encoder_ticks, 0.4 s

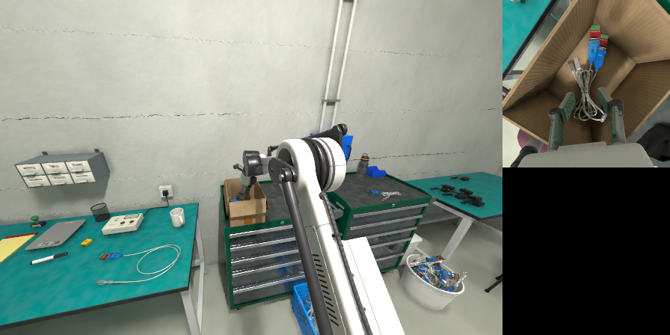R joints -1 46 111 6 77 133, 892 41 1012, 22 10 -97, 73 -68 9, 46. Torso joints 316. Base. Head -12 23. Camera 71 180 1529, 90 -19 -39, -21 -98 0
2036,2572,3311,2114,2926,3556,46,316,0,0,2048,1909,2306

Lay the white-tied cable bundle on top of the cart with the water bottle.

2050,2558,3257,2220,2845,3606,46,316,0,0,2048,1910,2306
